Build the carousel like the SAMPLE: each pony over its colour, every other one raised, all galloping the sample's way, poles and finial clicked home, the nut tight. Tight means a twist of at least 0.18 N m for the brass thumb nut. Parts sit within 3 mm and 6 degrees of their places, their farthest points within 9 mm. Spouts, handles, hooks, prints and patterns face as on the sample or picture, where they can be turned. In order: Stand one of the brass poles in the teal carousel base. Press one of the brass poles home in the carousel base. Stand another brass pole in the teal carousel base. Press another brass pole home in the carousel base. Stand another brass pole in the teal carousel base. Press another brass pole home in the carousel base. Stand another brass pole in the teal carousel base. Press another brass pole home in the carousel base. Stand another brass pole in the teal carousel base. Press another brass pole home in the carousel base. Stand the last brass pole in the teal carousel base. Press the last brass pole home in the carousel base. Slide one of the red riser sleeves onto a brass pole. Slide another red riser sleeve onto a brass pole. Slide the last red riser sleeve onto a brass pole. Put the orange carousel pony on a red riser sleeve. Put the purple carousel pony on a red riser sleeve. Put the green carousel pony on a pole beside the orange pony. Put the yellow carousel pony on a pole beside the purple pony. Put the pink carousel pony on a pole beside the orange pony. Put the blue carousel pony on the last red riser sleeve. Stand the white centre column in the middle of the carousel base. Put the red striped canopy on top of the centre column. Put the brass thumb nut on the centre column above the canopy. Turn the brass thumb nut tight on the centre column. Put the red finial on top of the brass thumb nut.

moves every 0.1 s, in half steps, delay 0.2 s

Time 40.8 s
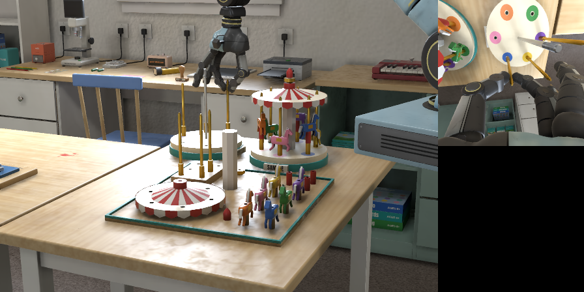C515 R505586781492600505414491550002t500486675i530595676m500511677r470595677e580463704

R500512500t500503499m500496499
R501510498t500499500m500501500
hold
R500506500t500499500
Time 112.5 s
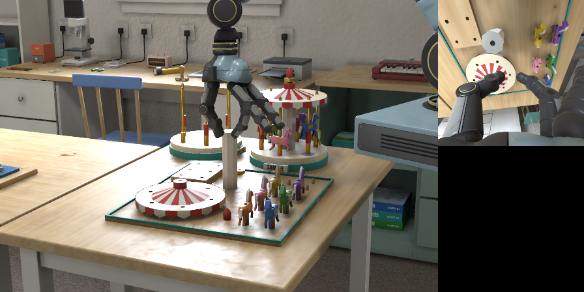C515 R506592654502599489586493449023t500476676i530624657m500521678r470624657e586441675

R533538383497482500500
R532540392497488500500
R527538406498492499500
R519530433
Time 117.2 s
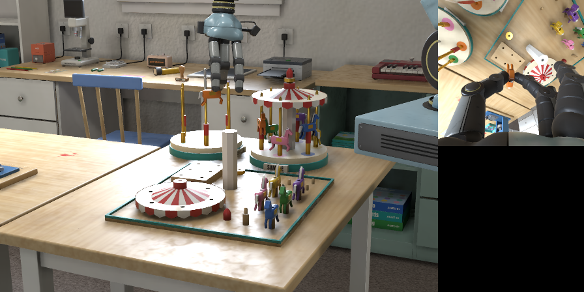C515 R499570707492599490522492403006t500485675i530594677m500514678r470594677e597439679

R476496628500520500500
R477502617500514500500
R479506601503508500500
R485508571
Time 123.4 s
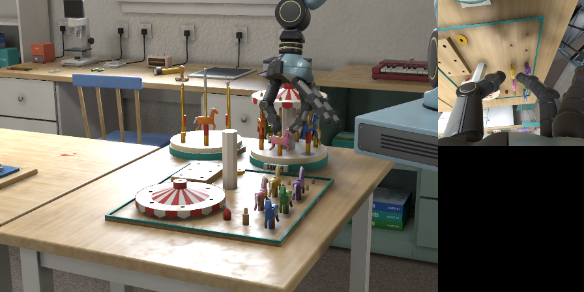C515 R544596679492596472588493452022t500476676i530624657m500521678r470625657e629446700

R521540414497488500500e471530533
R509532437e457510508
R503524462e463502500
R501512486e480502500
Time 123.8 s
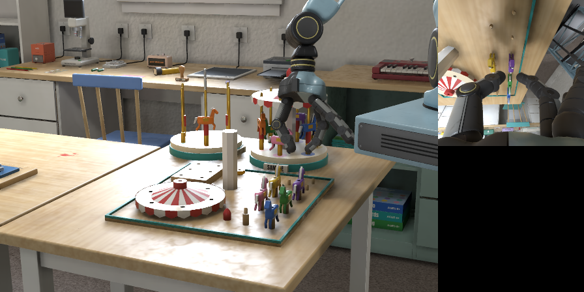C515 R550604660495595469593493464022t500476676i530625657m500521678r470625657e629455711

Re493502502
hold
R500498500500498500500
hold
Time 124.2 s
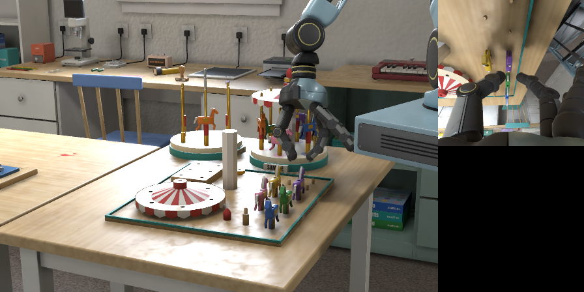C515 R550606657496595469593493464022t500476676i530625657m500521678r470625657e624455711

R500500500
hold
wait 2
R501512506
R501528508
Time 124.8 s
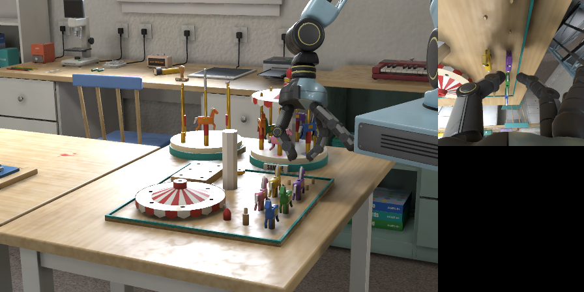C515 R550606657496595469593493465022t500476676i530625657m500521678r470625657e624455712

R501542506500498500500
R500548503t500502500m500499500
R500540500t500505500m500496500
R500528500t500505500
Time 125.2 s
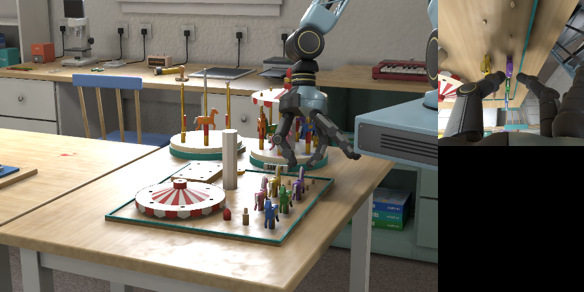C515 R550612658496595469594492466022t500476676i530625657m500521678r470625657e621458714

R500512500t500505500m500496500
Rt500505500m500496500
R502500501t500505500m500496500
Rt500505500m500496500
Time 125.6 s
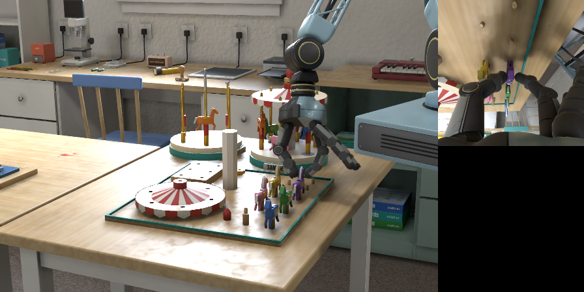C515 R550617658496595469594493466013t500482676i530625657m500517678r470625657e615461716

R500498500t500501500m500499500
R500484500t500504498i500497503m500493497r500497503
R500468500t500508496i500493506m500486494r500493506
R500452500t500511495i500493506m500482492r500493506
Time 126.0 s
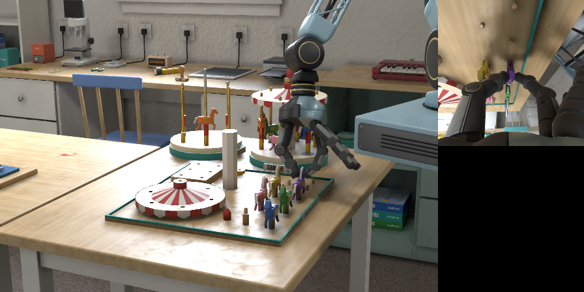C515 R550617659496595469594493466009t500484676i530625657m500516678r470625657e615460716

R497446500499502502500i500492506r500492506
R490450507499510502500t500511496i500492506r500492506
R481454516498520499500i500492506r500492506e535474476
R468454531498536499500i500492505r500492505
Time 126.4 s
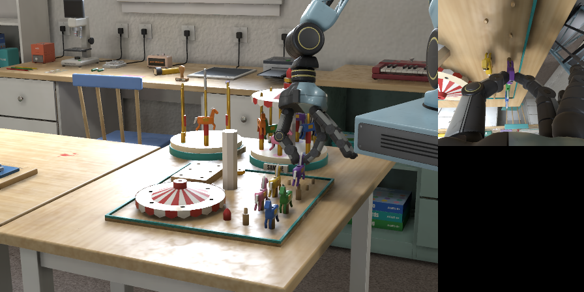C515 R550607659495595469593493465006t500485676i530617664m500514677r470616664e623456713

R459454542500550500500i500492505r500492505
R458456551500558500500i500492505r500492505
R454458553499560502500i500492505r500492505
R454460556499560502500i500492504r500492504
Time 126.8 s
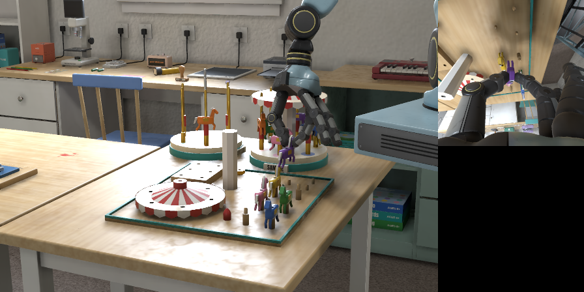C515 R543598666487595472580493440006t500486676i530607670m500514677r470607670e629450706

R456462557500560500500
R457464555500560500500
R454466556502560501500i500496502r500496502
R456468557502560501500
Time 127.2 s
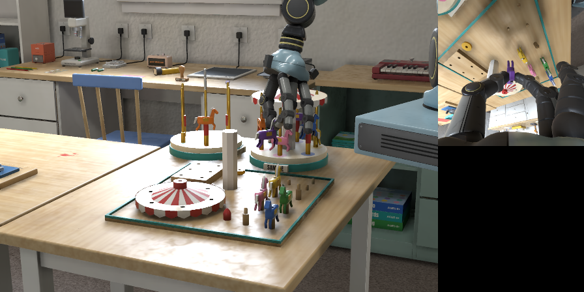C515 R533590677477595479547492412006t500486676i530598675m500514677r470598675e631443696

R453468557502560501500
R455468559501560498500
R455468559501560498500
R456472557500558500500
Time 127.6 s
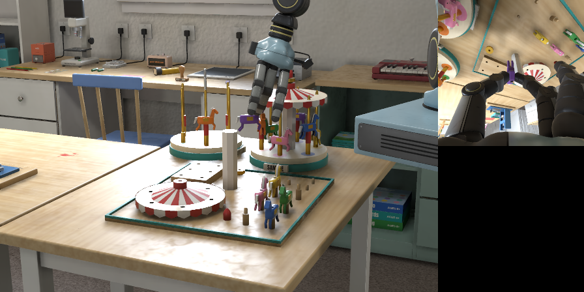C515 R524583689469595491506492401006t500486676i530595677m500514677r470595677e626436684

R457474555502556501500e458488459
R459474557503554500500e463494476
R458476554503552500500e467500488
R458478554503552500500e462502487
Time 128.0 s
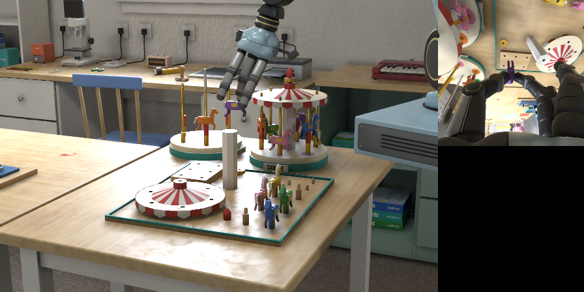C515 R515577701468595503466492406006t500486676i530595677m500514677r470594677e618432675

R460478555501552498500e454502481
R457478555501552498500e449502482
R456478560503556500500e445508487
R453478565503558500500e442512495
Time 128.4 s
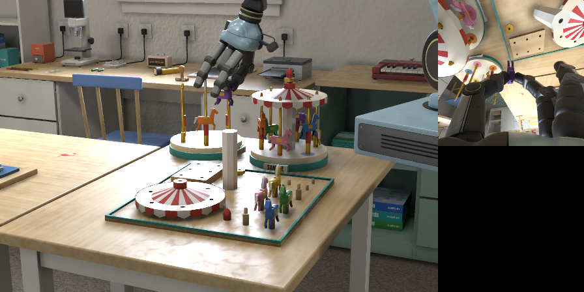C515 R506572712472595514434492425006t500486676i530595677m500514677r470594677e610432672

R452478566503560500500
R451480571503558500500
R451482571503558500500
R451484573501558498500
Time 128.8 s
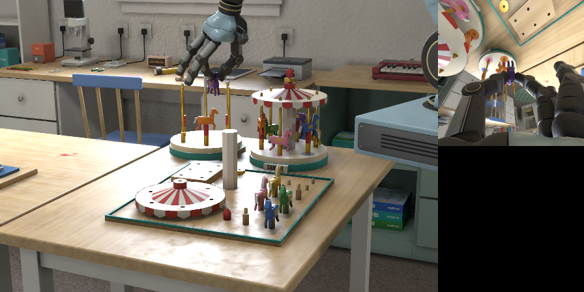C515 R497568726481595525410493458006t500486676i530595677m500514677r470594677e599435671

R451486573500558500500
R451490578502556501500
R451492581503554500500
R452496583503554500500
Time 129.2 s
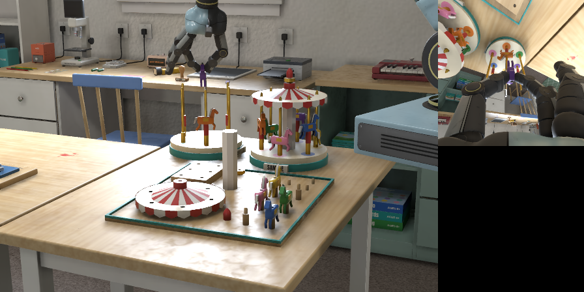C515 R487564741492595530400493497006t500486676i530595677m500514677r470594677e585442675

R452504589503550500500
R457512593503544500500
R465524588502530501500
R476532577502516501500
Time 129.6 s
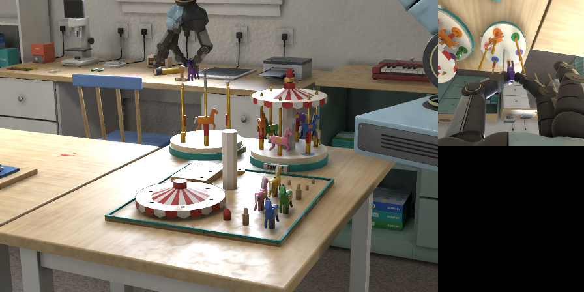C515 R477564758504595531406493534006t500486676i530595677m500514677r470594677e570454682

R488530553502506501500
R496522529
hold
R502502504
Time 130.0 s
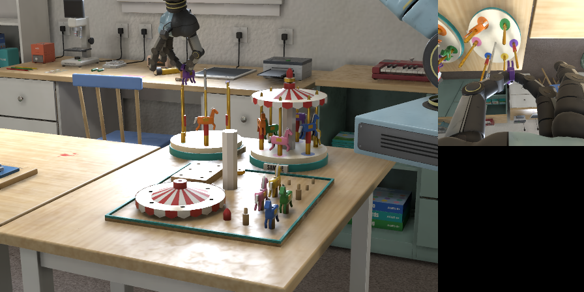C515 R473569772508595530411493544006t500486676i530595677m500514677r470594677e560468691

hold
R500500500
hold
hold
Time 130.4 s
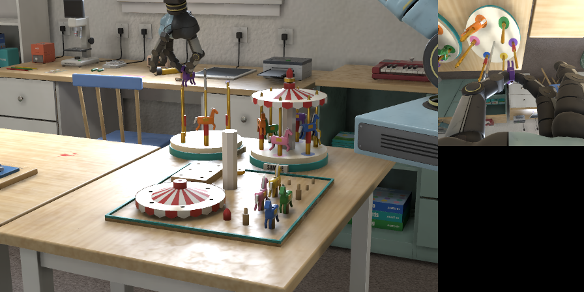C515 R473570773507595531411493544006t500486676i530595677m500514677r470594677e560469692

hold
R488500506
R476502512
R473508513
R482514507500498500500
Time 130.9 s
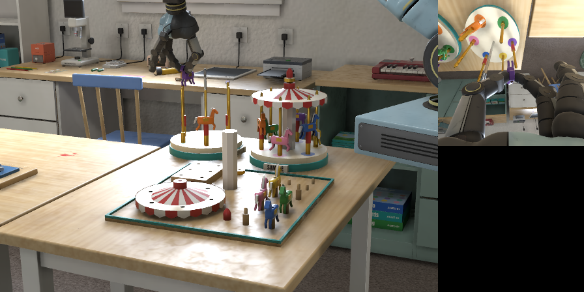C515 R472570774507595531411492544006t500486676i530595677m500514677r470594677e559469692

R492514504
R497516500
R500518500
R501516498
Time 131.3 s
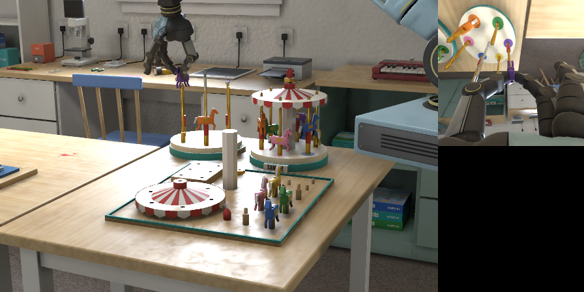C515 R468573775507595531410492543006t500486676i530595677m500514677r470594677e556474693

R500520500
R500530500
R500548500e496516512
R502562501
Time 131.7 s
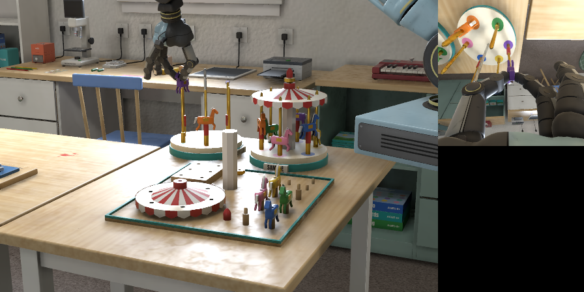C515 R468577775507595531410492543006t500486676i530595677m500514677r470594677e556475694

R502572501
R502572501
R502560501
R502550501t500508496m500487495
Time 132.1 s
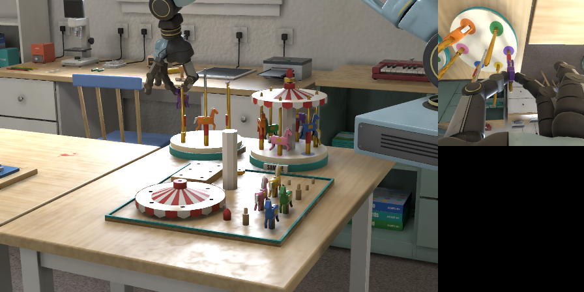C515 R468590775507595531410493543006t500486676i530595677m500514677r470594677e554479696

R500532500t500503499m500496499
R502520501t500499500m500501500
R502508501
R502506501t500499500
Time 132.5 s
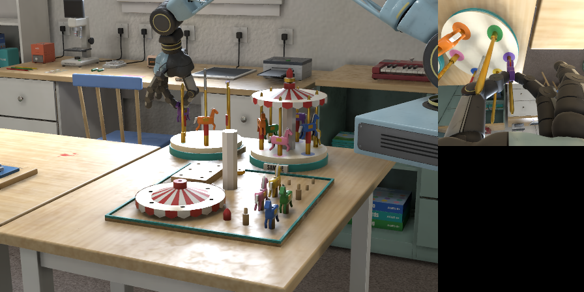C515 R468598775507595531410492543007t500485676i530595677m500515678r470594677e551483697

Rt500499500m500500499
Rt500497500m500502500
Rt500493500i500510495m500506500r500510495
Rt500493500i500517491r500517491
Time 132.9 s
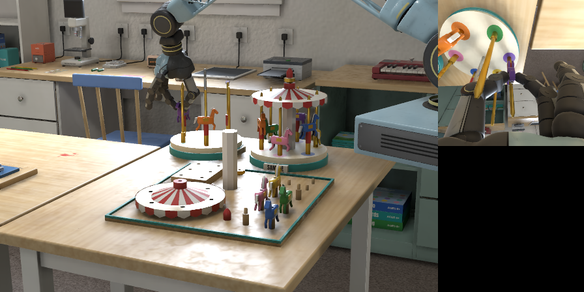C515 R468599775507595531410492543010t500484676i530595677m500517678r470594677e551484698

Rt500495500i500521487m500503500r500523486
Rt500498500i500519487m500500501r500519487
R500496500m500499500r500512490
R500482500i500509493m500499500r500508493
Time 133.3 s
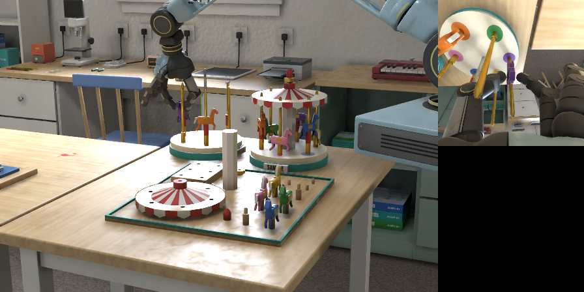C515 R468600775507595531410492543021t500477676i530612667m500522678r470613666e551484698

R500464500t500499500m500501500
R502436497m500501500
R505416489i500502498
R515408466r500501499
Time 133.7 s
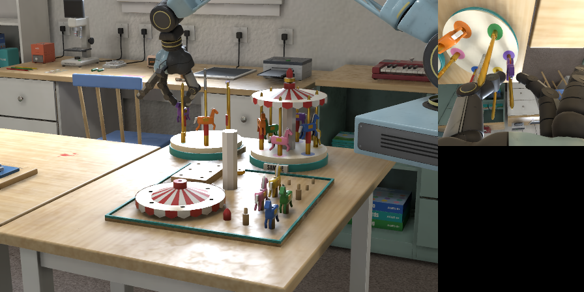C515 R468595775507595531410492543021t500477676i530623659m500521678r470623658e552482697

R528420438
R539438409497498500500i500503497
R547456391e556412444
R553472383497498500500
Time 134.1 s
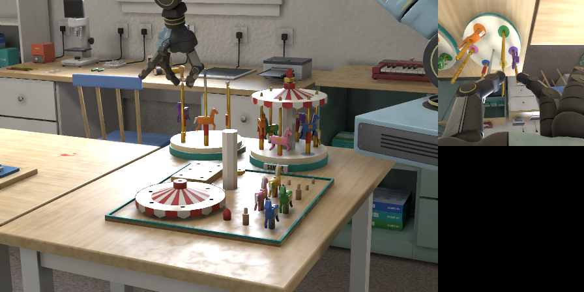C515 R472578766506595531410492543022t500476676i530622659m500522678r470624657e558470691

R556484380496498499500
R557492378494498501500i500504496
R555498377
R555504377496498499500
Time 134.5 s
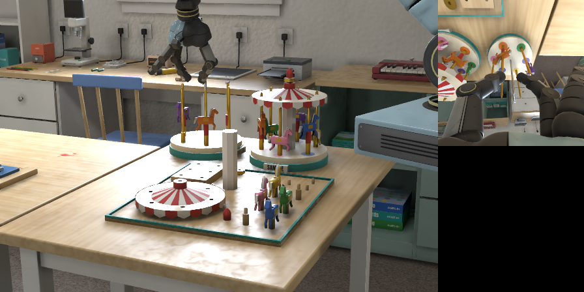C515 R483573743505595530409491541022t500476676i530622659m500522678r470625657e569453678

R554508378496498499500
R554512378496498499500
R556514380496498499500
R554518378496498499500
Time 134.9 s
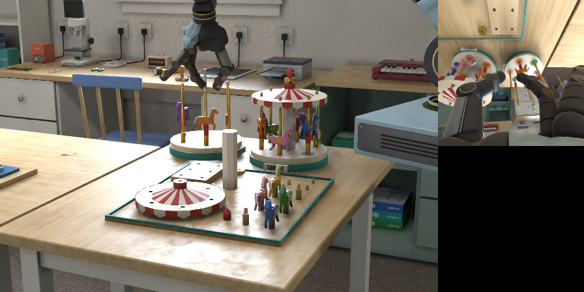C515 R494574718503596528409491540022t500476676i530622659m500522678r470625657e578441665

R554522378496498499500
R553524380496498499500
R554526381496498499500
R553528383
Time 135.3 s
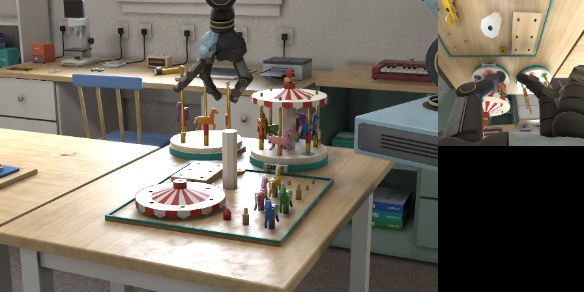C515 R505578693502596527408491538022t500476676i530622659m500522678r470625657e585434653

R554530381496498499500
R552534382
R552538384496498499500
R551540386
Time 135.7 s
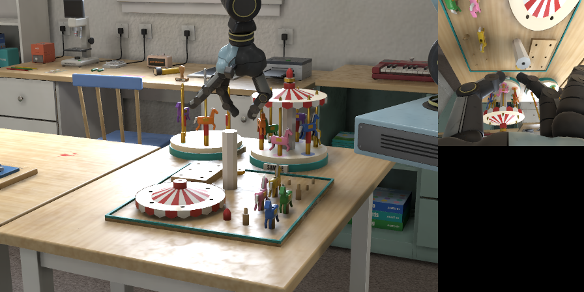C515 R516584669501597525408492537022t500476676i530622659m500522678r470625657e591430644

R551544386497498500500e494500474
R552550387497498500500e482504474
R550554393
R541556406496500499500
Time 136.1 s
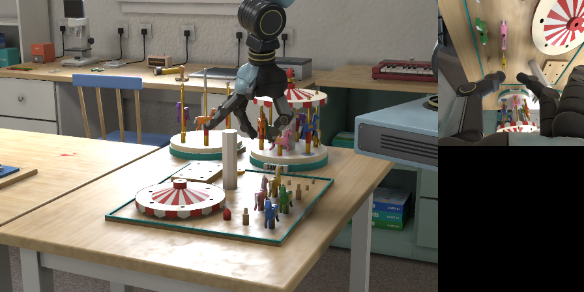C515 R527592645501597524407492536022t500476676i530622659m500522678r470625657e591429637

R534554423
R522542449
R514528471
R505512489
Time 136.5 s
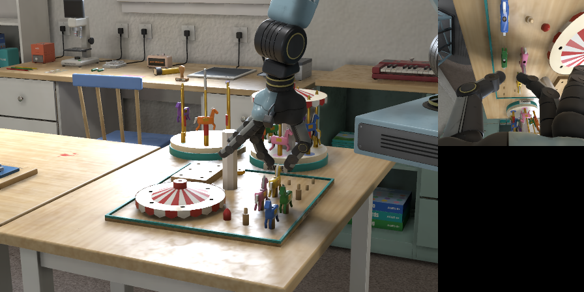C515 R535603627501597523407492536022t500476676i530622659m500522678r470625657e583432630

R502504497
hold
hold
hold
hold
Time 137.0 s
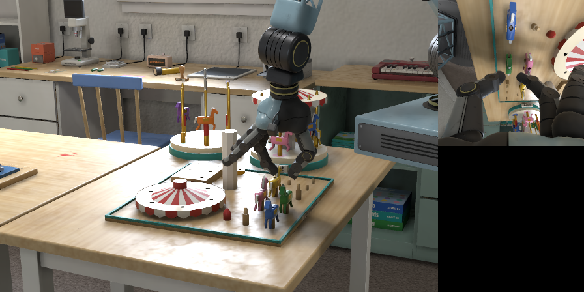C515 R536606625501598522407493536022t500476676i530622659m500522678r470625657e580433628

hold
R500514500
R498528499
R500544497
R500548497t500502500i500503498m500498500
R503540500t500505500m500495500
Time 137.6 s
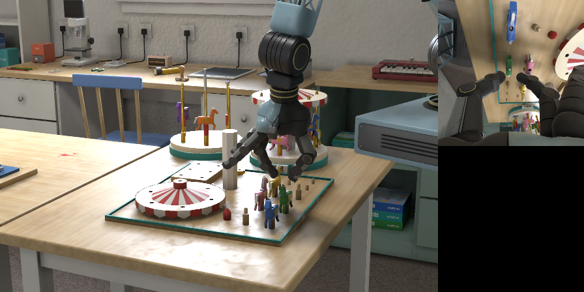C515 R536609625501598522407493536022t500476676i530622659m500522678r470625657e577435627

R500526500t500505500
R502512501t500505500m500495500
Rt500505500m500495500
R500500500t500505500m500495500
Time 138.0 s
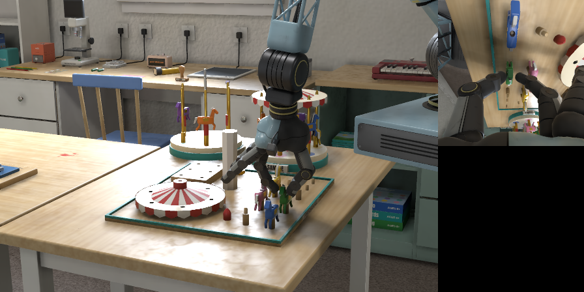C515 R536617624501598522407493536016t500480676i530624657m500518678r470625657e568439624

Rt500505500m500495500
R500496500t500503499m500496498r500500501
R500484500t500506497i500495504m500489495r500495504
R500468500t500510495i500493506m500483492r500493506
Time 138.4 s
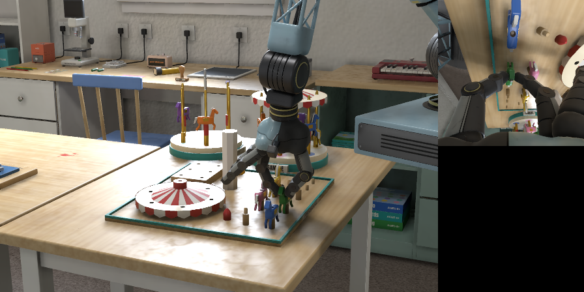C515 R536617624501598522407493536008t500484676i530625657m500515679r470625657e568440624

R500454500t500511495i500493506m500482492r500490509
R500446503t500511495i500492506r500493505
R498446516500496500500i500492506r500495504
R495448534500492500500i500492506r500494504
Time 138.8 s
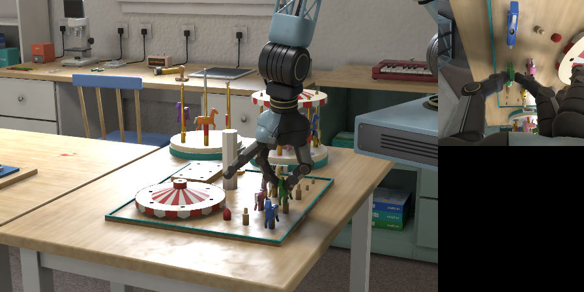C515 R536612624501598522407493536006t500485676i530619662m500514678r470615665e574436626

R485446561500486500500i500492505r500493504
R473440584500480500500i500492505r500495503
R465438599500476500500i500492505r500495503
R461442601500476500500i500492505r500494503
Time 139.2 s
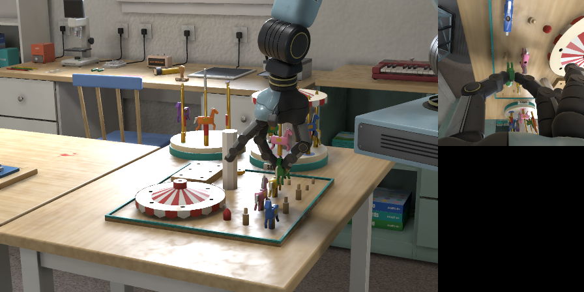C515 R535601631499598522405492531006t500485675i530610669m500514678r470608670e586430631

R460446602501476498500i500492504r500495502
R459450604501476498500
R458452605500474500500r500496502
R455454606502474501500i500497501r500495502
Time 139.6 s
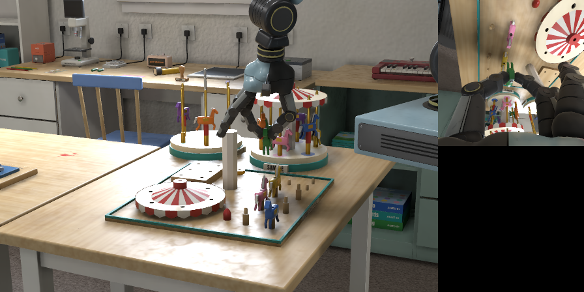C515 R527589651496598521401493515006t500485675i530600674m500514678r470601674e597427638

R455454606502474501500
R455458606502474501500
R454460607502476501500
R452460606502476501500
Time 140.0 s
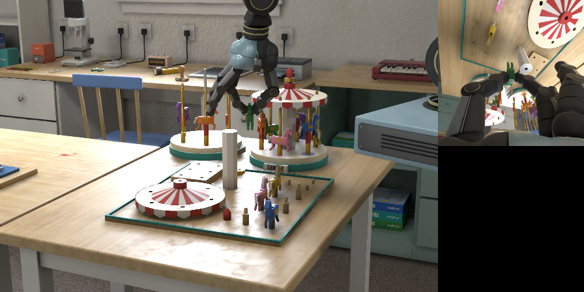C515 R518579673492598520400493497006t500485675i530595676m500514678r470596676e601427644

R449462607500476500500
R450464607500476500500
R448468608502476501500
R446472609502476501500e485526568
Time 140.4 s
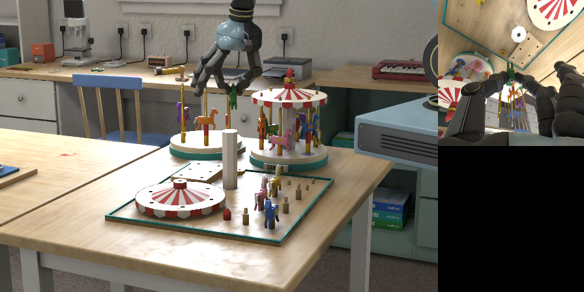C515 R508570694489598518402493479006t500485675i530595676m500514678r470595676e600429653

R444474608502476501500e482530576
R444478610500478503500e479536576
R441482608500478503500
R440488607502480501500
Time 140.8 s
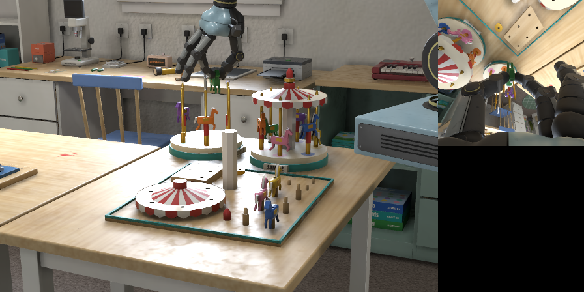C515 R497564716486598516407493463006t500485675i530595676m500514678r470595676e596434667

R434498608502482501500
R432506604502484501500
R435520586502490501500
R442530566502494501500
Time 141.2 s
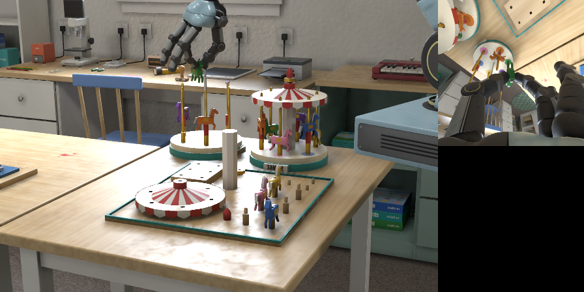C515 R484562739484598514414493450006t500485675i530595676m500514678r470595676e589444683

R459530539
R475524521
R488512506
hold
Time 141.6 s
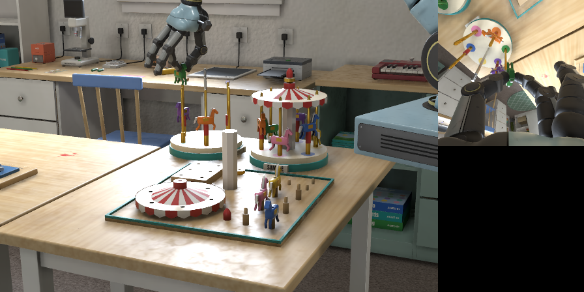C515 R473567753483598513417493445006t500485675i530595676m500514678r470595676e580456695

hold
hold
hold
hold
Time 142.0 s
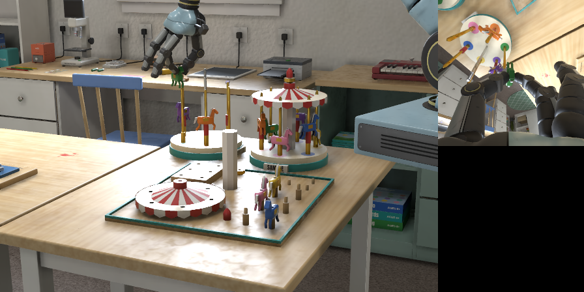C515 R471568754483598513417493445006t500485675i530595676m500514678r470595676e578458696

hold
R511504505500496503500
R519508509499494504500
R522516511
R511520508499498502500
